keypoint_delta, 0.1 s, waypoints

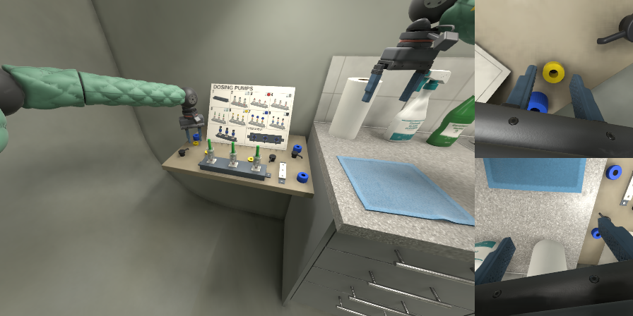R 440 126 486, 0 100 0, -100 0 -8, 110. L -219 395 718, 0 100 0, -94 0 -34, 45. Camera 428, 0 58 81, 100 0 0

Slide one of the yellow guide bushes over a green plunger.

R500500500500499500500500500 L500512500499499500499499500
